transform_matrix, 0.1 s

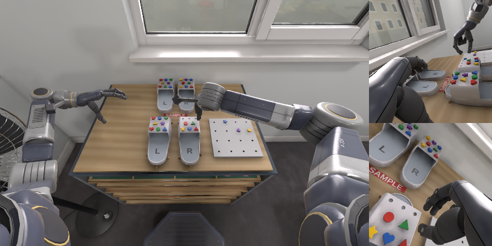R 545 -64 126, 1 0 -100, 100 -3 1, 24, tips 18 27 125, 24 66 126, 6 65 125, -10 40 66, -21 39 59. L 545 298 156, -8 -65 -76, -52 68 -53, 96, tips 15 23 117, 21 -116 118, 4 -117 119, -12 -117 115, -28 -114 95. Base. Head 0 52. Camera 111 2 621, 61 0 -79, 0 -100 0
right matrix: 0.031 0.999 0.010 0.545 1.000 -0.031 0.001 -0.064 0.001 0.010 -1.000 0.126; gripper: 0.024; thumb: 0.018 0.027 0.125; index: 0.024 0.066 0.126; middle: 0.006 0.065 0.125; ring: -0.010 0.040 0.066; little: -0.021 0.039 0.059
left matrix: -0.852 -0.517 -0.079 0.545 -0.350 0.676 -0.649 0.298 0.389 -0.525 -0.757 0.156; gripper: 0.096; thumb: 0.015 0.023 0.117; index: 0.021 -0.116 0.118; middle: 0.004 -0.117 0.119; ring: -0.012 -0.117 0.115; little: -0.028 -0.114 0.095
base: 0.000 0.000 0.000
head: -0.003 0.906

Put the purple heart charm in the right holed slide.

right matrix: 0.099 0.995 0.011 0.538 0.995 -0.099 -0.004 -0.115 -0.003 0.012 -1.000 0.130; gripper: 0.023; thumb: 0.016 0.028 0.125; index: 0.024 0.065 0.125; little: -0.022 0.039 0.059
left matrix: -0.852 -0.517 -0.079 0.543 -0.351 0.676 -0.648 0.298 0.389 -0.525 -0.757 0.156; index: 0.021 -0.117 0.117
